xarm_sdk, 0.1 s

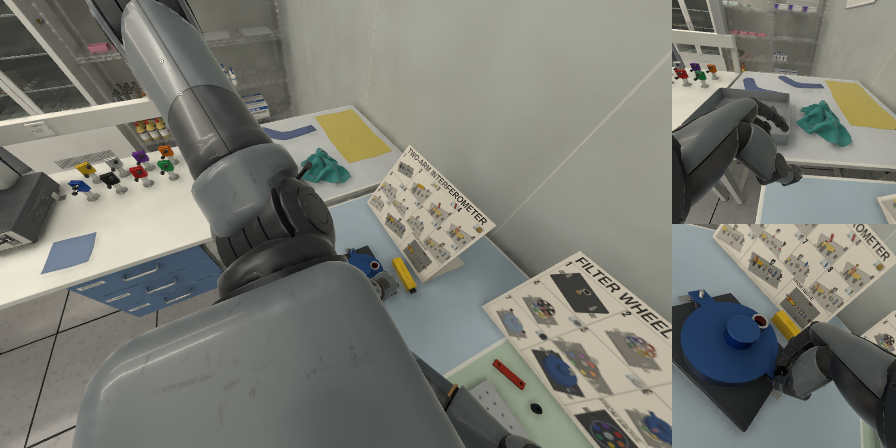R 307 254 58, -1 0 -100, 97 23 -1, 14, tips 16 30 123, 25 61 125, 6 61 124, -14 43 56. L 217 646 225, 61 22 -76, 34 -94 -1, 37, tips 17 -9 124, 27 -83 125, 6 -44 75, -13 -40 66. Base. Head 66 53. Camera 81 68 760, 25 55 -79, 91 -41 0
right.set_servo_cartesian([307.4, 254.4, 58.3, -179.7, -0.2, 103.1])
right.set_gripper_position(122)
right.move_thumb(16.4, 30.4, 123.4)
right.move_index(24.8, 60.9, 124.5)
right.move_middle(5.6, 60.5, 123.8)
right.move_ring(-13.6, 42.8, 56.2)
left.set_servo_cartesian([217.1, 645.9, 224.9, -179.4, -40.2, 19.2])
left.set_gripper_position(331)
left.move_thumb(17.1, -9.4, 123.5)
left.move_index(26.8, -82.7, 124.8)
left.move_middle(5.6, -44.0, 74.9)
left.move_ring(-13.1, -40.2, 66.3)
base.move(0.0, 0.0, 0.0)
head.move(65.9, 52.6)

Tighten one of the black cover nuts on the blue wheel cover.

right.set_servo_cartesian([307.4, 254.6, 59.1, -179.7, -0.2, 102.4])
right.set_gripper_position(143)
right.move_thumb(16.5, 30.1, 123.3)
right.move_index(24.7, 62.2, 124.3)
right.move_middle(5.6, 61.9, 123.7)
right.move_ring(-13.4, 42.3, 56.6)
left.set_servo_cartesian([217.1, 646.3, 224.7, -179.4, -40.2, 19.3])
left.set_gripper_position(333)
left.move_thumb(17.0, -9.6, 123.5)
left.move_index(27.2, -83.3, 124.8)
left.move_middle(5.6, -44.0, 75.0)
left.move_ring(-13.4, -40.8, 65.8)
